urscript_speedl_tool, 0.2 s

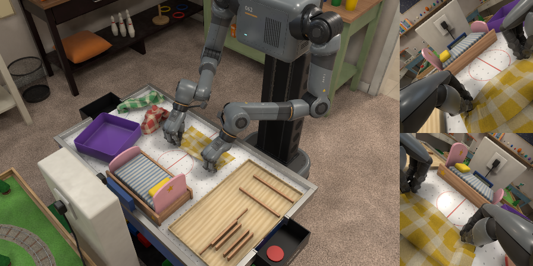R -131 1053 1052, 5 100 -4, -62 -1 -79, 0, tips 15 43 124, 24 50 125, 6 48 125, -13 48 121. L -2 1052 923, -5 100 3, 78 2 62, 0, tips 16 -39 124, 24 -52 125, 6 -52 125, -13 -48 121. Base. Camera 1070, -3 69 72, 100 4 0

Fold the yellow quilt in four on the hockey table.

speedl(in_tool([0.001, -0.004, -0.019, 0.00, 0.00, 0.00]), a=5) # right
rq_move(255) # right
set_thumb([0.000, 0.000, 0.000]) # right
set_index([0.000, 0.000, 0.000]) # right
set_middle([0.000, 0.000, 0.000]) # right
set_ring([0.000, 0.000, 0.000]) # right
speedl(in_tool([-0.002, 0.001, -0.019, 0.00, 0.00, 0.00]), a=5) # left
rq_move(255) # left
set_thumb([0.000, 0.000, 0.000]) # left
set_index([0.000, 0.000, 0.000]) # left
set_middle([0.000, 0.000, 0.000]) # left
set_ring([0.000, 0.000, 0.000]) # left
set_base([0.000, 0.000, 0.00])
